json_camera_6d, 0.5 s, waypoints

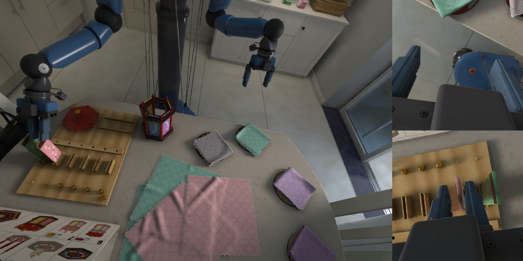R -524 19 621, -17 95 24, -98 -16 -7, 22. L 272 -216 853, -10 76 64, -98 4 -21, 94. Base. Camera 768, 15 -57 -81
{"right": {"position": [-0.524, 0.019, 0.621], "rotation": [0.025, 0.252, -0.967, -0.984, -0.162, -0.067], "gripper": 0.022}, "left": {"position": [0.272, -0.216, 0.853], "rotation": [0.190, 0.645, -0.740, -0.976, 0.044, -0.213], "gripper": 0.094}, "base": [0.000, 0.000, 0.000]}

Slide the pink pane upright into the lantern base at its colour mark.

{"right": {"position": [-0.527, 0.031, 0.623], "rotation": [0.025, 0.251, -0.968, -0.984, -0.163, -0.068], "gripper": 0.022}, "left": {"position": [0.271, -0.215, 0.853], "rotation": [0.190, 0.645, -0.740, -0.976, 0.044, -0.213], "gripper": 0.094}, "base": [0.000, 0.000, 0.000]}
